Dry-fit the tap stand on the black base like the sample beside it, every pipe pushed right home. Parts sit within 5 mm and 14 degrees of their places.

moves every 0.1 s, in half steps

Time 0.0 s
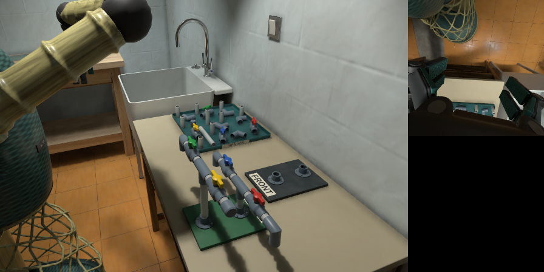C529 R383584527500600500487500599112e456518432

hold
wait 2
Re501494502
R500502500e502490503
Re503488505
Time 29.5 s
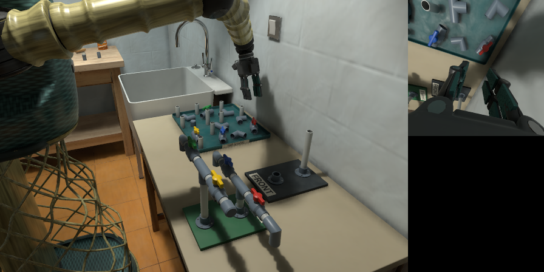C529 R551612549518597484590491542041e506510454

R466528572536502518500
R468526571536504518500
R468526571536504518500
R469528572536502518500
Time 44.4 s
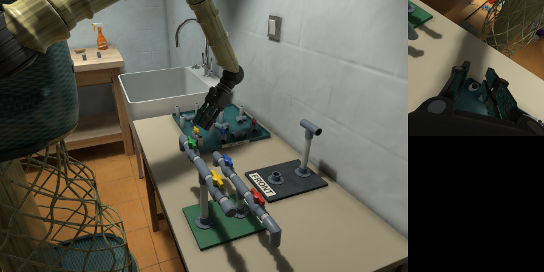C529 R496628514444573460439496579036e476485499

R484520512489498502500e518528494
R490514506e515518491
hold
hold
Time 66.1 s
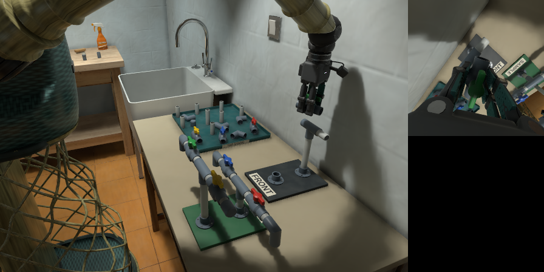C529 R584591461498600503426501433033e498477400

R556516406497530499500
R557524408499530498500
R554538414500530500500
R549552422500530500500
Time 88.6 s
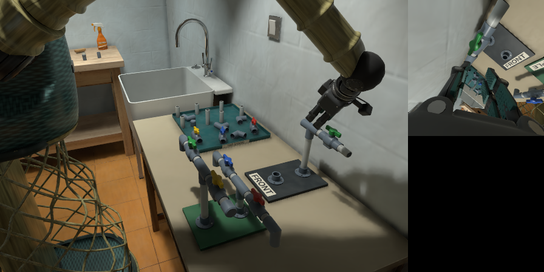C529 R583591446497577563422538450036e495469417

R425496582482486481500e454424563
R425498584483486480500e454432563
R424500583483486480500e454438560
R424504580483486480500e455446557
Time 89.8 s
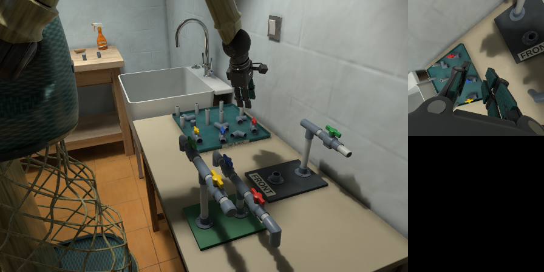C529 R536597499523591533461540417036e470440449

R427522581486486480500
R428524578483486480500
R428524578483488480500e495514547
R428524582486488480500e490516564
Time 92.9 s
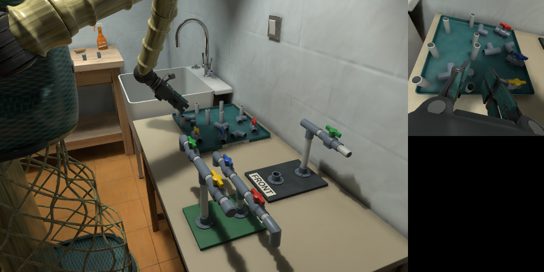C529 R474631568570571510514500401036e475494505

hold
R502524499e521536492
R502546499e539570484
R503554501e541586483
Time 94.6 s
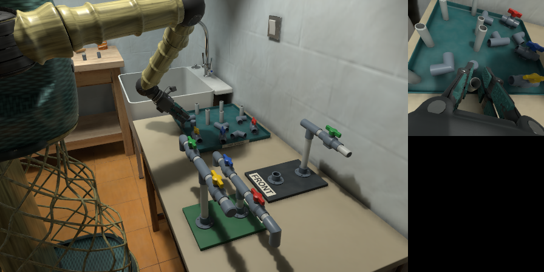C529 R474646568570571510515499401021e487519498

R499474498
R504450495499500498500e503460486
R527440484490498499500e508446474
R552446467481494500500e514442461
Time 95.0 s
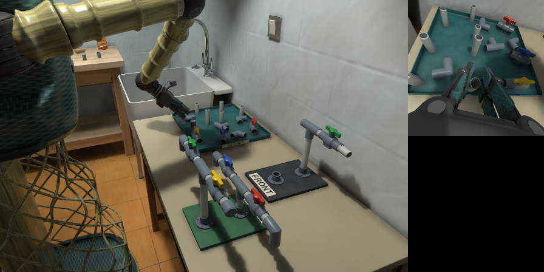C529 R475639567570571510515498401021e488512495

R571456455472490500500e516440456
R579468448466488502500e510442462
R581472449463486501500e506446466
R583472448462486499500e503454470
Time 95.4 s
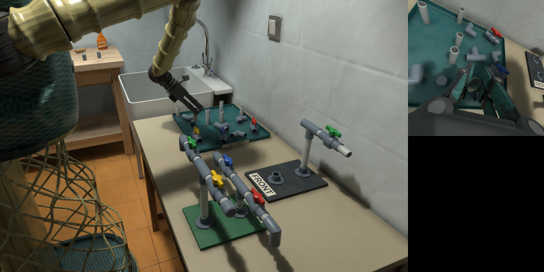C529 R493630556569572498524474406021e490499486

R582476446464488498500e502462473
R584478445465488500500e502468476
R584480445463486501500e502468476
R582482446463486501500e500474481
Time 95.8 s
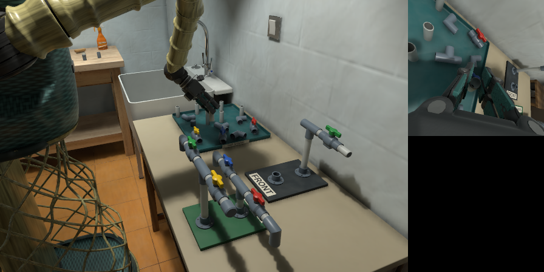C529 R511625544570570486533451420021e491492480

R582480446462488499500e500478484
R582482446462488499500e499482487
R584484445464486498500e498484489
R584482445465486500500e499486491
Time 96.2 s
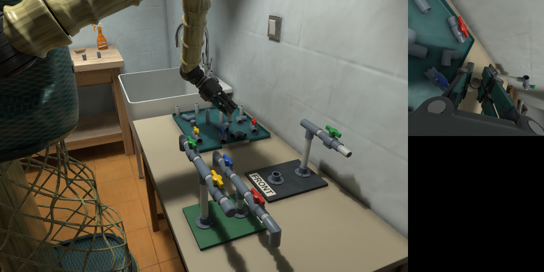C529 R529622532572564475540431440021e491488477

R583484444463486501500e500490493
R581484445462486499500e500494496
R581486445464486498500e501498495
R583484444465486500500e502500496
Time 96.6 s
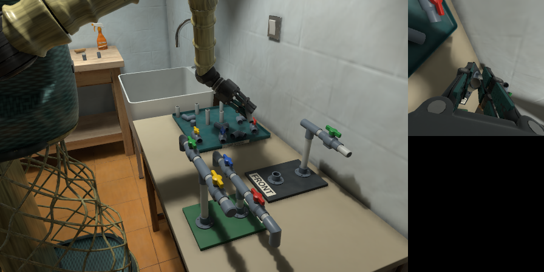C529 R547618520575556466545418465021e491486475

R583484444465486500500e502502499
R580486443462486499500e502504499
R579486441462486499500e504510500
R579488441465488500500e504510500
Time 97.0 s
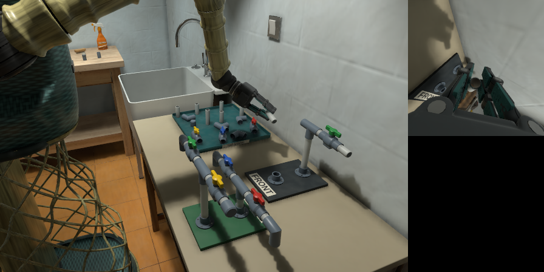C529 R565615507579546459548412493021e492487474

R570490446468488501500e505510497
R559492451472488500500e505510497
R542494461481492500500e506508494
R528496469490496499500
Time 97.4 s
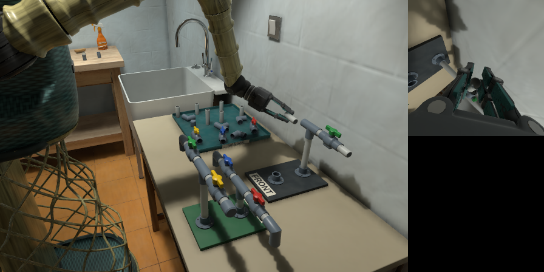C529 R578614497582538457548414515021e493488473

R513498483
hold
hold
hold
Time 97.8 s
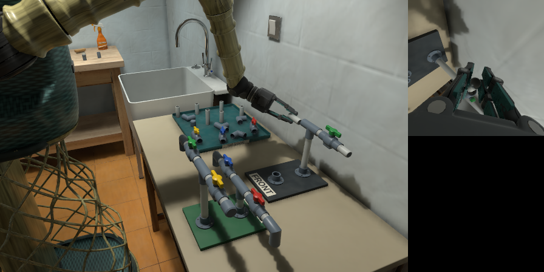C529 R579613495582537457548414516021e493488473

hold
hold
hold
R502492492499502498500
R507486484497502499500
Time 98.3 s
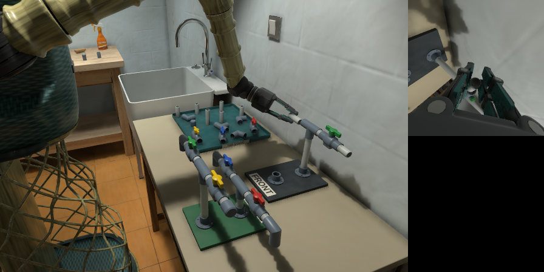C529 R580612493582537456547413516021e493488473

R508488482
R506494483
R505498485499500498500e504500488
R504498488
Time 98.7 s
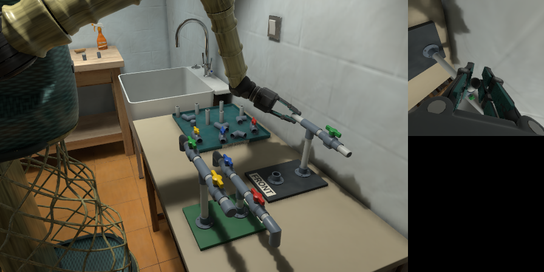C529 R581611490582536455547414517021e494487471

R502500492
hold
hold
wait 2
R503500493
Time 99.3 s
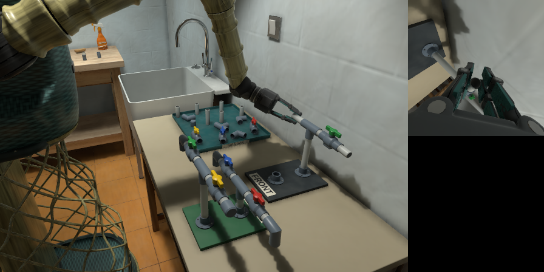C529 R581611489582536455547413517021e494487470

R506500487
R509498483
R508498482500502500500
R505498485
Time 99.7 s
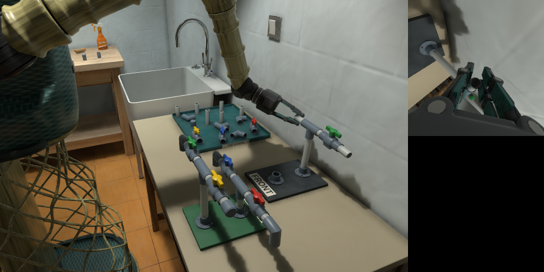C529 R583611486582536455547413517021e494487469

R504498491501500502500
R503496493503500501500
R501496495503500501500
R500498496
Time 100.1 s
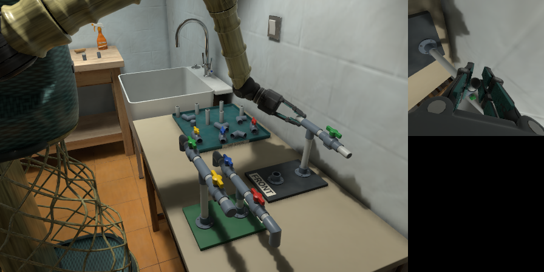C529 R584611484581537456548414515021e495486467

R501498497502500499500
R501498497
R500498496e504500491
hold
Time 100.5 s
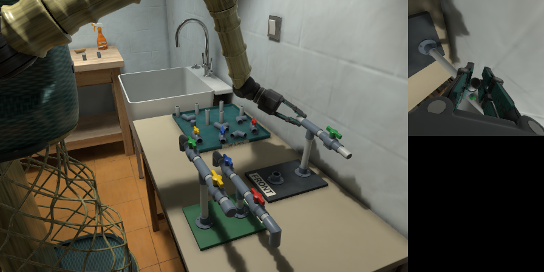C529 R584611484582538456548413514021e495486466

hold
R501500497497502499500
R501502497495502499500
R499502498495500499500
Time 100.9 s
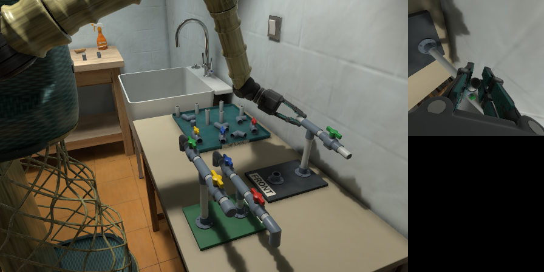C529 R584611484581537455548413515021e495486466

R499502498495500499515
hold
R501502502497500499500
hold
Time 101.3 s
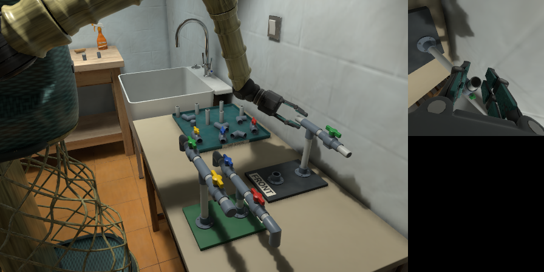C529 R584612484582535454547414518036e495487468

hold
hold
hold
R480490510
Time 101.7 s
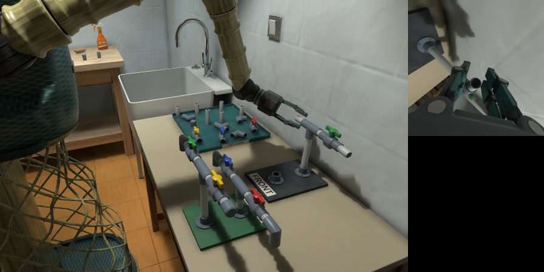C529 R584612484582535454547414518036e495487468

R459482522
R441480530503508498500e484478516
R436488533511518496500e490490515
R438500532519530493500e495502515
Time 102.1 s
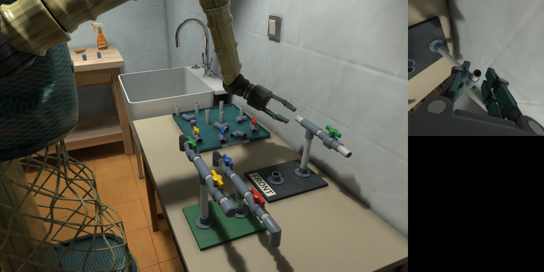C529 R574609489580535452547413514036e492483471

R440508531527540491503e500512512
R440510531530546492500e504518507
R437512531533548492500e507518503
R439514530532548490500e507518500
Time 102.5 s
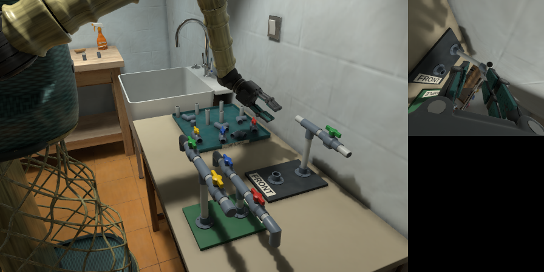C529 R560610497564543437540411479039e492486473

R439514530532546490500e507518500
R440516531532546490500e508518498
R440518531531546493500e509516492
R439518530531548493500e510514489
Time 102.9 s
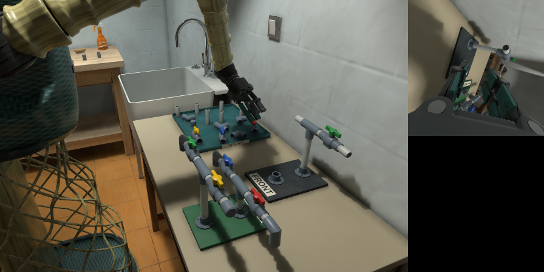C529 R547614503545555430521417449039e494489473

R441518530532548490500e511512487
R441520530532548490500e511512484
R440520531533548492500e511508479
R440520531533546492500e512506477
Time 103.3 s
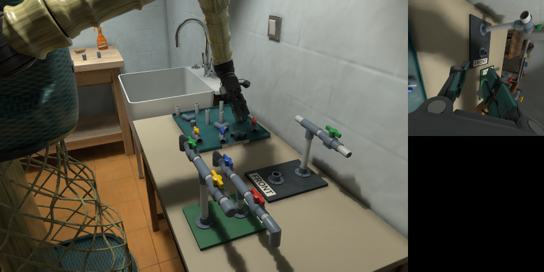C529 R534618510525569432494431428039e496491470

R440522531532546490500e512506474
R440522531533548492500
R442522532533548492500
R444522531533546492500
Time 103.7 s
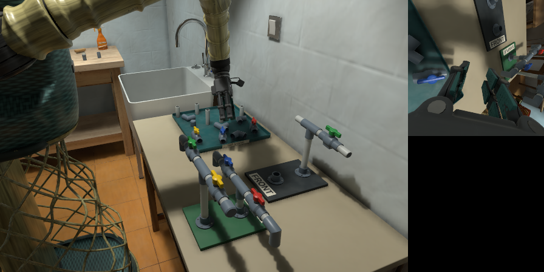C529 R521622517510582444464450421039e498492465

R442524532533546492500
R442524532533548492500e510498466
R442524532533548492500e512502465
R442526532533548492500e509500469
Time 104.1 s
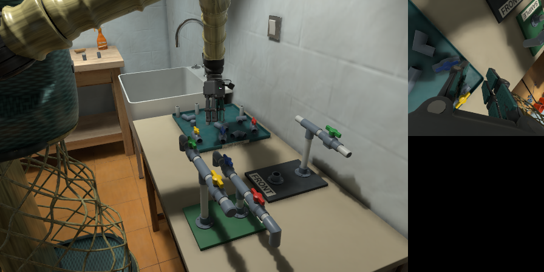C529 R509627523500593463436471429039e499491459

R443528534533546492500e506496475
R445528533533546492500e503492482
R446530530533546492500e499490491
R453530526530542492500e496490500
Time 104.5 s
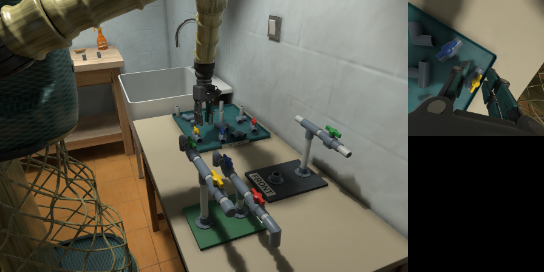C529 R497633530497599486414491450039e500489456

R460530524526536494500e493490511
R473528516517524497500e492494518
R481526511509512499500e495502519
R490516506504504500500e499506510
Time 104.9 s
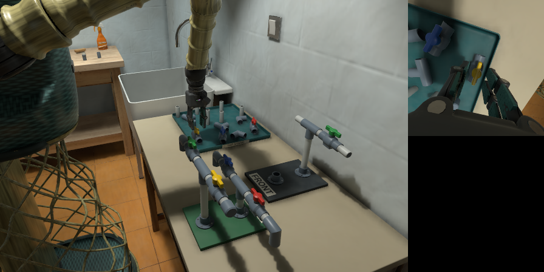C529 R491639534499600499406499466039e498488460

R498506501502502499500e502504499
Re501500497
R499498498
hold
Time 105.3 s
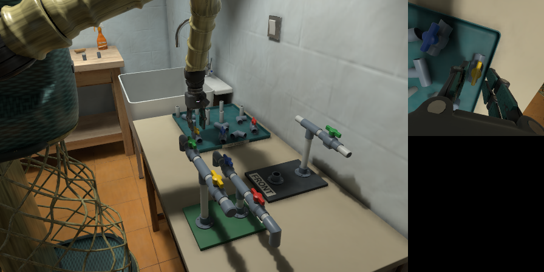C529 R490640534500600500406500467039e498489460

hold
hold
R501524502
R499546503500498500500
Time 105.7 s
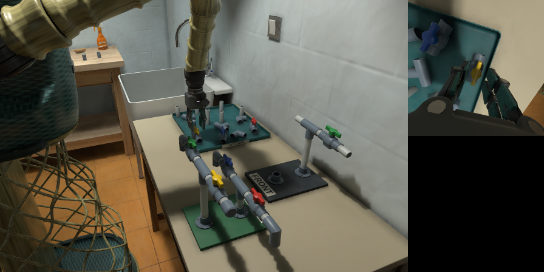C529 R491642534500600500406500467039e498490461

R499554503e506540522
R499550503e507540516
R500544500
R499534498
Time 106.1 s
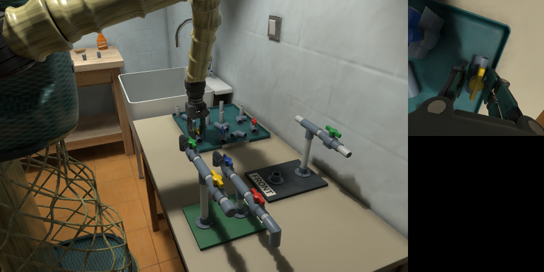C529 R490653535500600500406500466039e500498465

R500518500
hold
hold
R500498500500500500461
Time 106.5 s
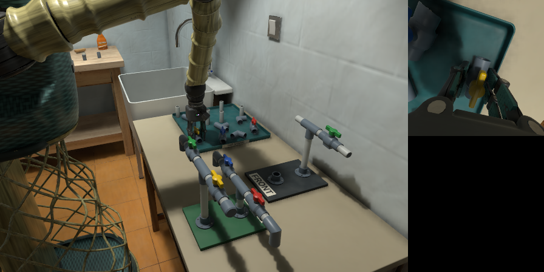C529 R490655535500600500406500466039e500500466

hold
hold
R498500501
hold
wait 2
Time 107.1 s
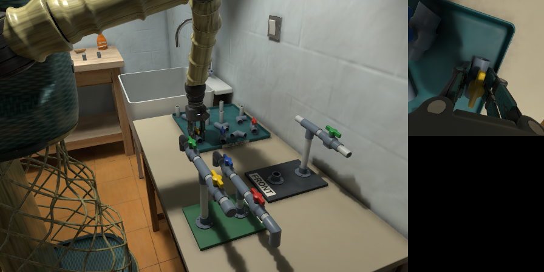C529 R490655535500600500406500466033e500500466

R500478500
R503454498
R524436493
R546434484e510470438
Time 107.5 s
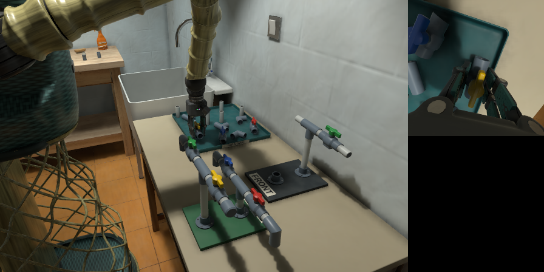C529 R492647534500600500406500466033e499493463

R572438476e517480423
R587448469e517488423
R593454468e514494426
R593456468e511498433
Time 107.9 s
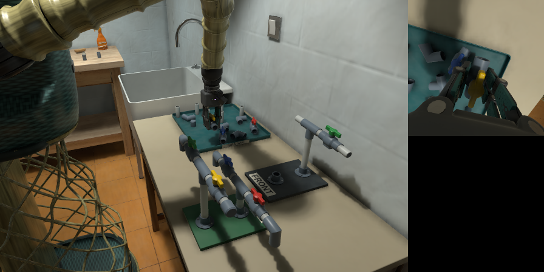C529 R509635528499600500406499466033e503491446

R594458470e510500438
R597460468e510504443
R598464465e508506447
R596466462e507508449
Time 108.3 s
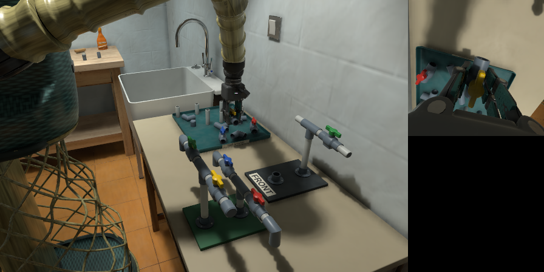C529 R530626521499600500406499466033e505491433

R595466464
R593466465502500499500
R594468463
R595468460e506518466
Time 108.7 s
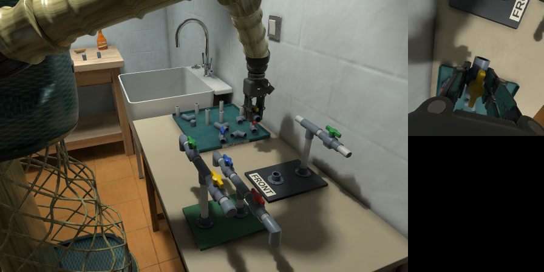C529 R551619513499600501406499466033e506494425

R597470459
R594472458
R582474458
R567480460
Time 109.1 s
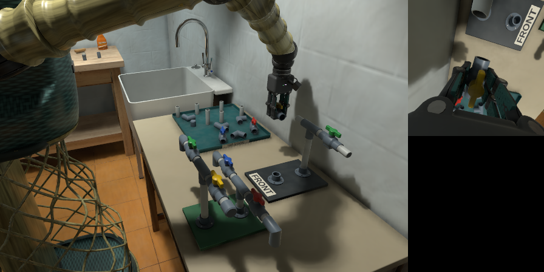C529 R570613503499600501406499466033e507498420

R546488468
R530492475e503512486
R513496487
hold
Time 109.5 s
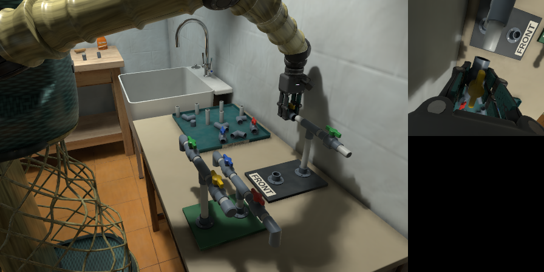C529 R578612498499600501406499466033e508500417

hold
hold
hold
hold
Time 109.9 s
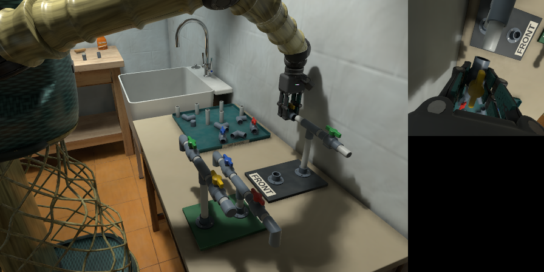C529 R578612498499600501406500466033e508500417

hold
R499490494502498499500
R499484487
R501486483
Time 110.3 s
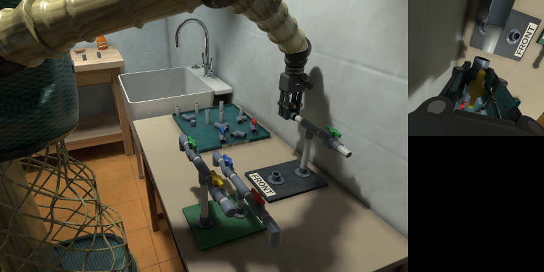C529 R578610496500600501406500465033e507499415

R504494484501498502500
R505500485
R504500488
hold
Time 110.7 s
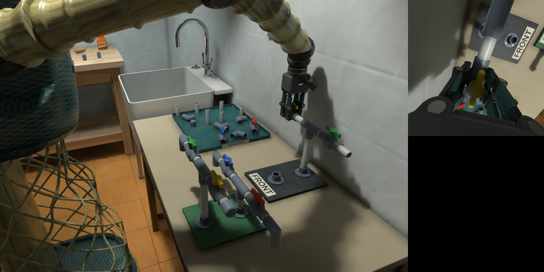C529 R579610493499600502406500465033e507499412

hold
hold
hold
hold
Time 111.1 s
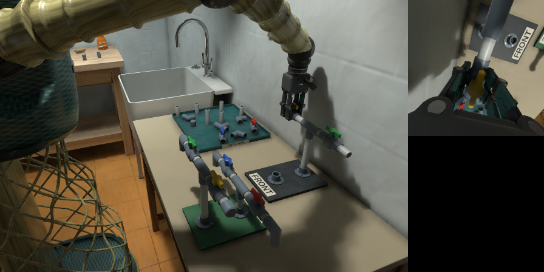C529 R579610493499600502406500465033e507499412

R500498493499500498500
R503498486497500499500
R506498483
R508498482500502500500
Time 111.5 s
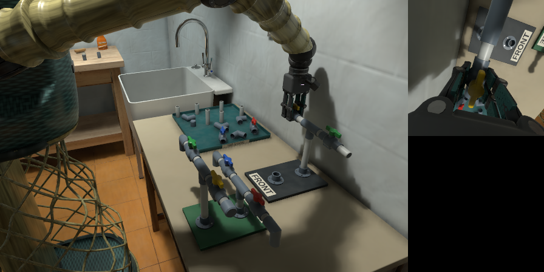C529 R579610491499600501406500465033e507499411

R507498484
R504498488503500501500
R502496492
R501496495503500501500
